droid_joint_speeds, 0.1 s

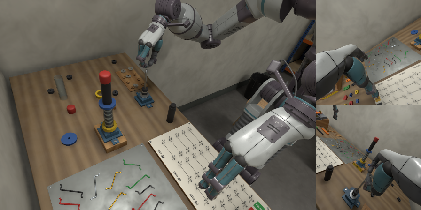R joints -2 39 26 134 62 -70 -7, 491 -362 184, 24 17 -96, 89 36 29, 7, tips 25 38 134, 27 75 136, 8 56 78. L joints 65 47 -49 132 41 -100 62, 584 143 256, 0 0 -100, -100 0 0, 119, tips 21 13 152, 30 -130 154, 6 -130 154. Torso joints 539. Base. Camera 874 216 644, -46 -56 -69, -83 55 11

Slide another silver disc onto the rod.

[-0.12, -0.13, 0.00, 0.03, -0.11, 0.19, -0.19, 1.00, 0.000, 0.000, 0.000, 0.000, 0.000, 0.000, 0.000, 0.000, 0.000, 0.00, 0.00, 0.00, 0.00, 0.00, 0.00, 0.00, 0.00, 0.000, 0.000, 0.000, 0.000, 0.000, 0.000, 0.000, 0.000, 0.000, 0.000, 0.000, 0.000, 0.00]
